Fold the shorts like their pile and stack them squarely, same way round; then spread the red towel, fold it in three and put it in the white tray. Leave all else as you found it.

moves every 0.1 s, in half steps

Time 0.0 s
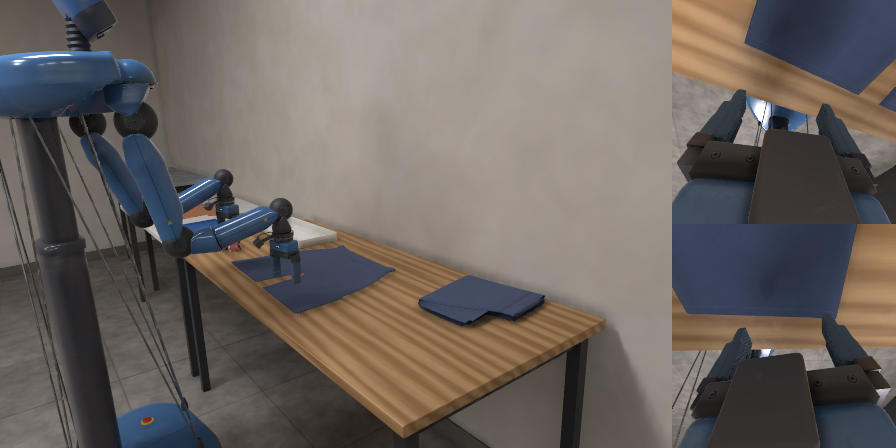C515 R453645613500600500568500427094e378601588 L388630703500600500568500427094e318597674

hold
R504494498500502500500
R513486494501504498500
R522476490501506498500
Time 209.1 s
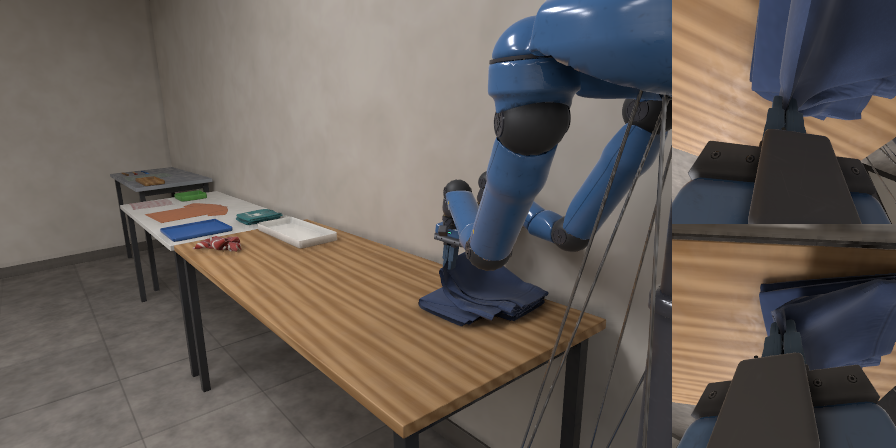C515 R614632623492599508571511431007e651599550 L579632587492599507571510431006e582592504

R488518509494502494500 L484518512494502494500
R485524510492502493500 L479524516493502492500
R484528512493504492500 L479528516493504492500
R485530510493504492500 L480528514492504493500
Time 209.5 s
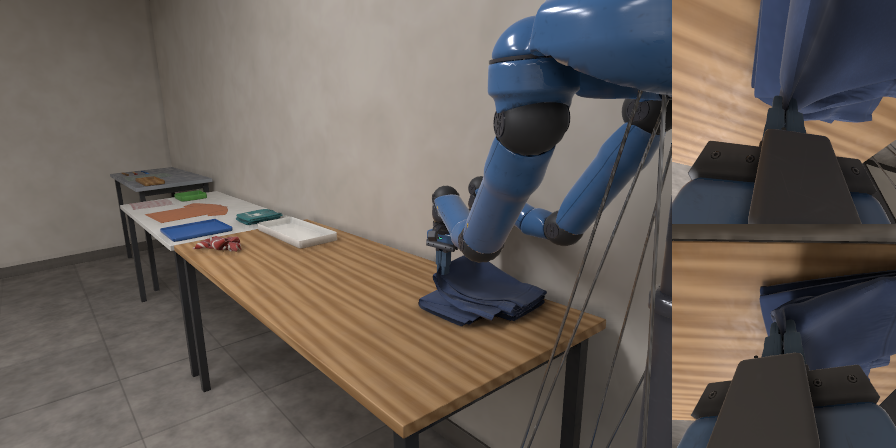C515 R611638625498600502570503428007e648596554 L575638590498600502570503428006e579589509

R487528506491504492500 L481528512492502493500
R489530507491504492500 L484530512492502491500
R490530506491502492500 L484532512492504491500
R490530506492502493500 L485530510492504493500
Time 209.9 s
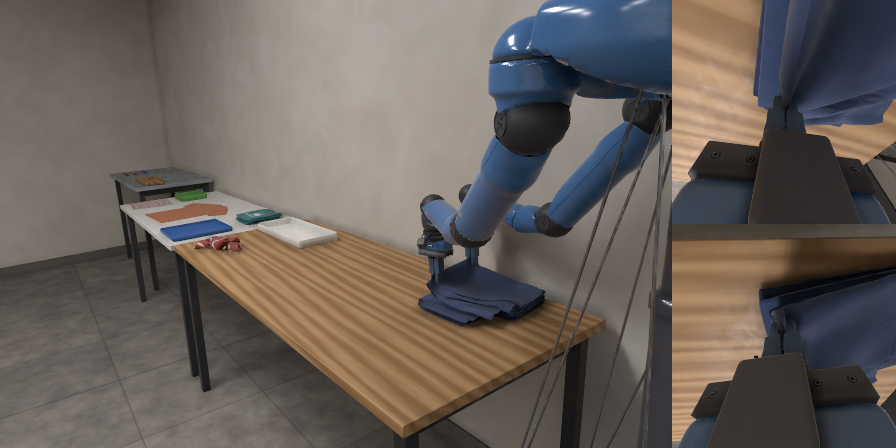C515 R608644627503600496568495427007e644591559 L571645593504600496568494427006e575582515

R494524503494502494500 L489524507494502494500
R497518501496502495500 L493516505496502495500
R498508499 L496508502
hold
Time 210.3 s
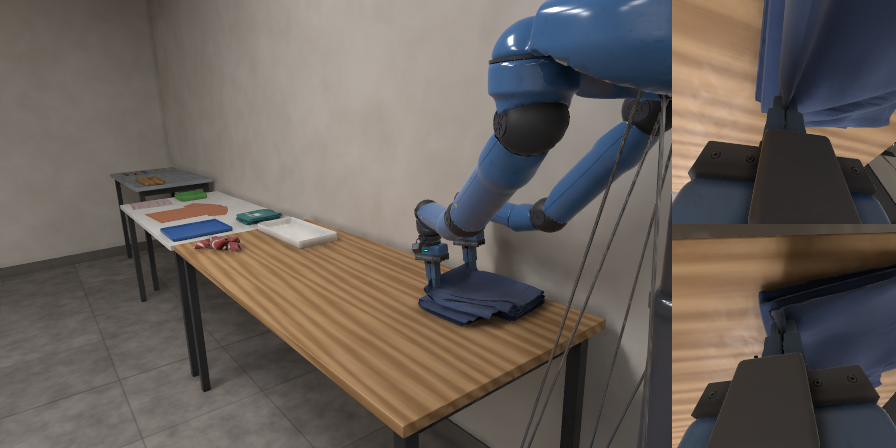C515 R607649627507599492567490426007e642588562 L570649594507599492566489426006e573577520

hold
hold
R500500500498500499510 L500500500500500500511
hold
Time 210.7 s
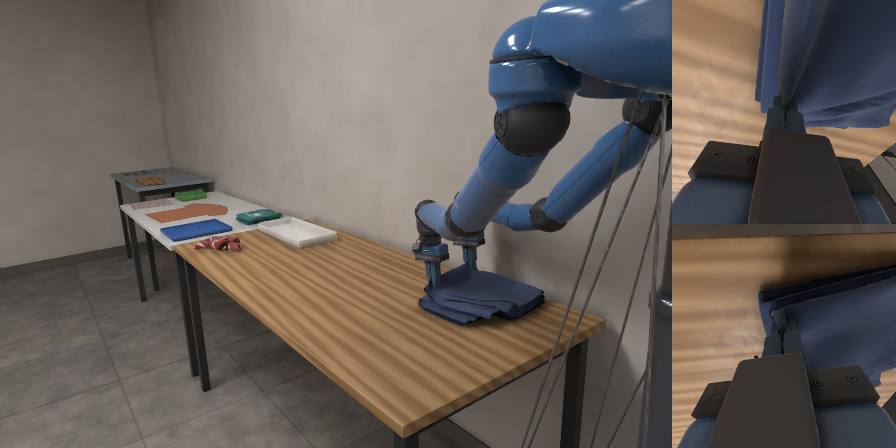C515 R607649627507599492567490426007e642588562 L570649594507599492566490426006e573577520

L500498500
hold
hold
hold
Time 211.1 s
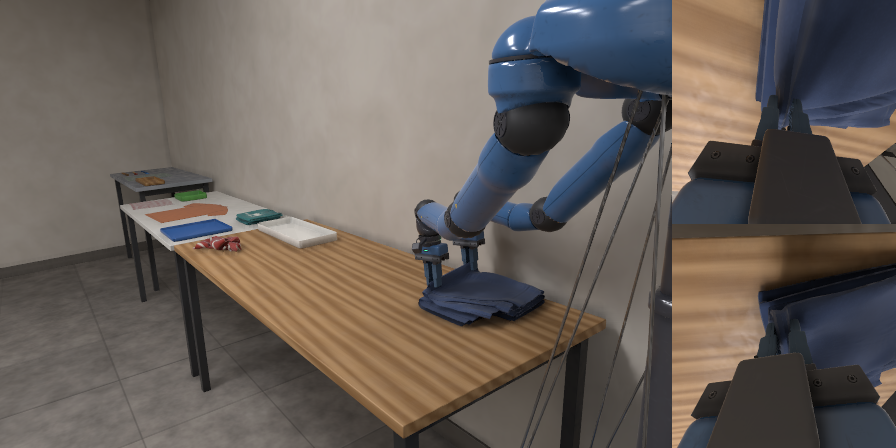C515 R607649627507599492567489426017e641588562 L570649594507599492566490426017e573577520

R500498500500500500511 L500500500500500500511
R498498503502500501500 L499500502
R495500504503500502511 L496500502502500501511
R494500506 L494500506502500504500
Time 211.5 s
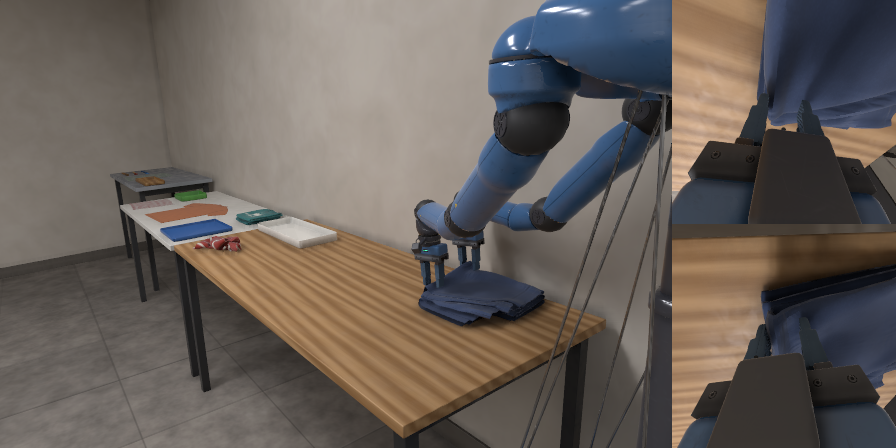C515 R607649628506600493567491426039e641588562 L569649594506600493566491426039e573577520

R493500508503500502511 L493500508502500504510
R492498509504500505500 L492498509503500502500
R492500509504500505506 L491500508505500503506
R492500509 L491498508504500505500
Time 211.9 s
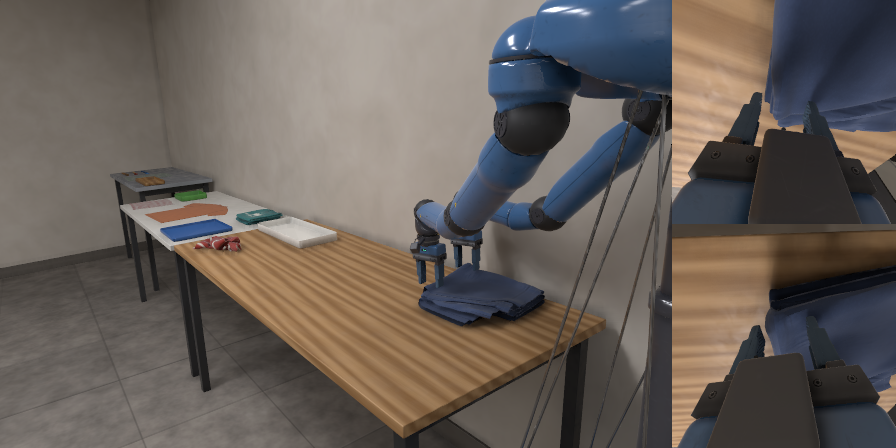C515 R605649630504600496567495426056e641588562 L567649597504600496567495426055e573576521

R491500508503500502500 L491500508502500504500
R492500507504500505500 L492500509503500502500
R494500506 L493498508503500502500
R497500505502500501500
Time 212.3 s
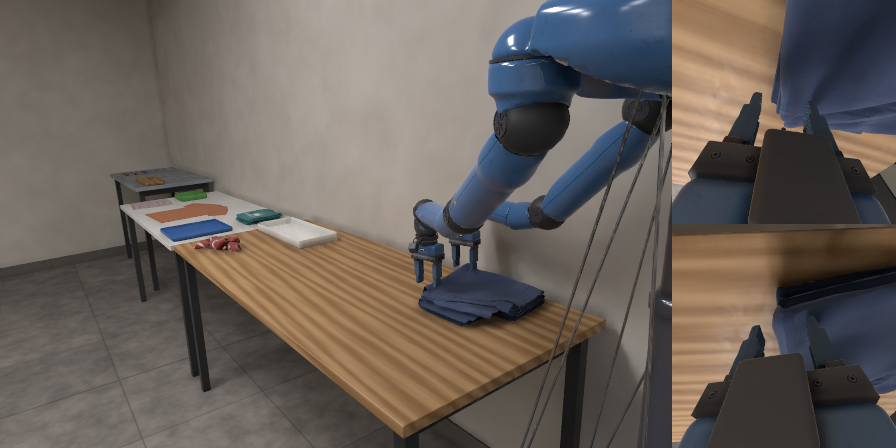C515 R603649632502600498567497426056e641587563 L566649598502600498567497426055e573575521

L499500502502500501500
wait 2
L500498500
hold
R500496500 L500498500
